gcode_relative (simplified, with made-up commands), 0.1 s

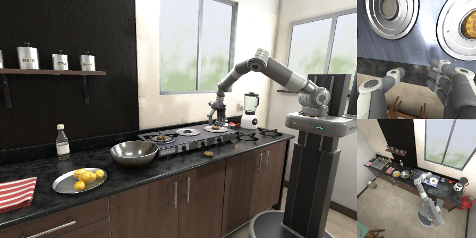R 302 -539 1012, 22 0 -98, -98 -1 -22, 57, tips 0 -41 175, 30 40 178, 0 39 178, -30 40 178. Base. Camera 1310 498 1346, -53 -82 -21, -84 54 1

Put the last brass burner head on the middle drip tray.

G91 G1 X20.9 Y17.6 Z-2.4 A0.0 B0.2 C-0.1 S57.5
